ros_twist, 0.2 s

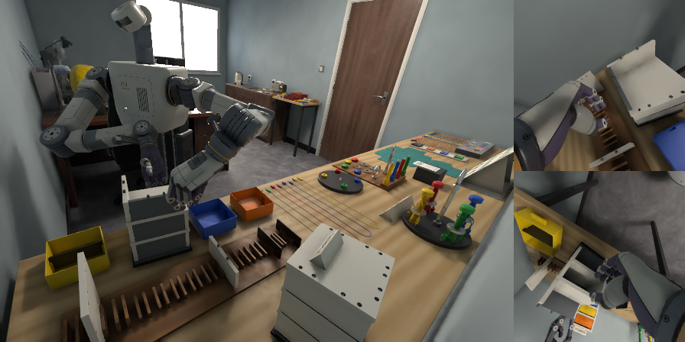R 391 244 920, 72 69 1, 1 0 -100, 27, tips 15 26 124, 21 68 125, 4 68 126, -12 69 122, -28 70 109. L 549 481 992, -8 -12 -99, -75 67 -2, 17, tips 15 -31 124, 23 -63 126, 6 -62 125, -10 -40 66, -21 -39 59. Base. Camera 956 738 1314, -87 -21 -44, -27 96 8

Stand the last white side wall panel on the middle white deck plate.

right_twist: {linear: {x: 0.000, y: 0.000, z: 0.000}, angular: {x: 0.00, y: 0.00, z: 0.00}}
right_gripper: {position: 0.028}
right_thumb: {thumb_x: 0.000, thumb_y: 0.000, thumb_z: 0.000}
right_index: {index_x: 0.000, index_y: 0.000, index_z: 0.000}
right_middle: {middle_x: 0.000, middle_y: 0.000, middle_z: 0.000}
right_ring: {ring_x: 0.000, ring_y: 0.000, ring_z: 0.000}
right_little: {little_x: 0.000, little_y: 0.000, little_z: 0.000}
left_twist: {linear: {x: -0.004, y: 0.194, z: -0.134}, angular: {x: 0.26, y: -0.17, z: 0.14}}
left_gripper: {position: 0.018}
left_thumb: {thumb_x: 0.000, thumb_y: 0.000, thumb_z: 0.000}
left_index: {index_x: 0.000, index_y: 0.000, index_z: 0.000}
left_middle: {middle_x: 0.000, middle_y: 0.000, middle_z: 0.000}
left_ring: {ring_x: 0.000, ring_y: 0.000, ring_z: 0.000}
left_little: {little_x: 0.000, little_y: 0.000, little_z: 0.000}
cmd_vel: {linear: {x: 0.000, y: 0.000}, angular: {z: 0.00}}
